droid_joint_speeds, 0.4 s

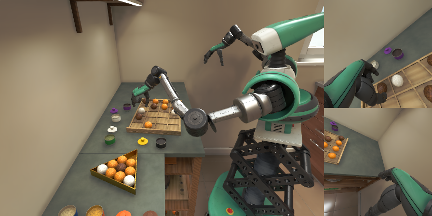R joints 121 70 -73 129 -93 95 -122, 421 -209 250, 0 0 -100, 100 0 0, 96, tips 15 -12 123, 21 106 124, 4 106 125, -13 107 122, -28 104 102. L joints 72 39 -42 87 30 -94 54, 652 295 92, 3 1 -100, -86 -51 -3, 34, tips 15 -13 124, 15 -80 126, 6 -43 74, -10 -40 66, -21 -39 60. Torso joints 205. Camera 70 963 544, 48 -74 -47, -84 -54 -1

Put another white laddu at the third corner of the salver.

[0.00, 0.00, 0.00, 0.00, 0.00, 0.00, 0.00, 0.00, 0.000, 0.000, 0.000, 0.000, 0.000, 0.000, 0.000, 0.000, 0.000, 0.000, 0.000, 0.000, 0.000, 0.000, 0.000, 0.04, -0.21, -0.12, -0.22, -0.10, 0.10, 0.05, 0.65, 0.000, 0.000, 0.000, 0.000, 0.000, 0.000, 0.000, 0.000, 0.000, 0.000, 0.000, 0.000, 0.000, 0.000, 0.000, 0.000]
